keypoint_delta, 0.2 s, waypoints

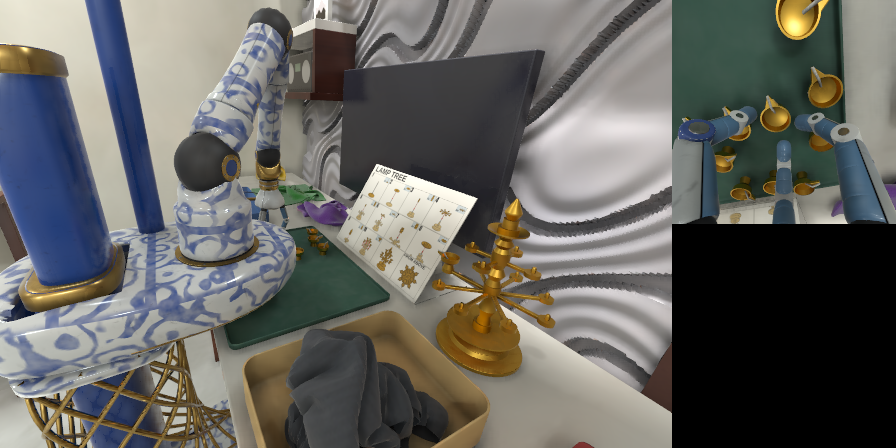R -200 417 913, -1 100 0, 30 0 96, 43, tips 0 -43 147, 20 12 147, -20 12 147. Base. Camera 1255, 1 39 92, 100 -4 0

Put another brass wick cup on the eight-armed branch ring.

R500513500501501505499501496t500500500i501501500m500500500 B500500500
